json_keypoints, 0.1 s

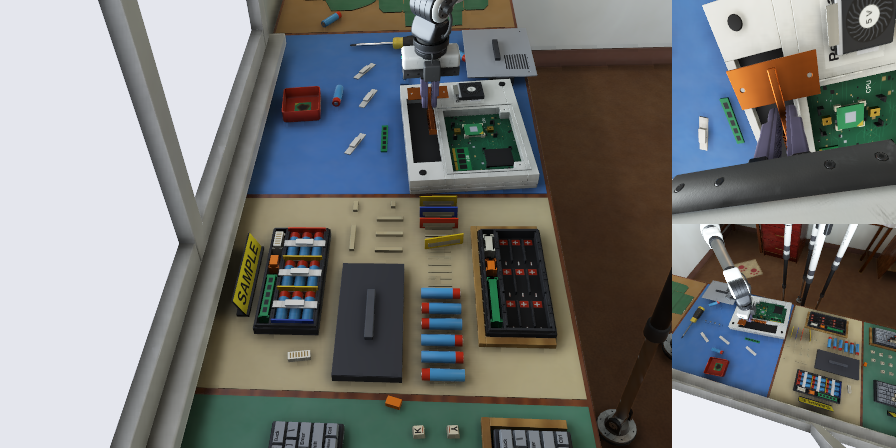R 663 286 834, 3 -2 -100, -70 -72 -1, 7. Base. Camera -135 1232 1679, 56 -46 -69, -69 -72 -8
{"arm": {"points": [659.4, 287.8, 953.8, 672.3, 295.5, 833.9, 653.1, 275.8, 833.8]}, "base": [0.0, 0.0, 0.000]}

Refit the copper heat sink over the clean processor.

{"arm": {"points": [603.0, 283.8, 962.0, 611.1, 290.0, 842.0, 597.1, 275.7, 842.0]}}
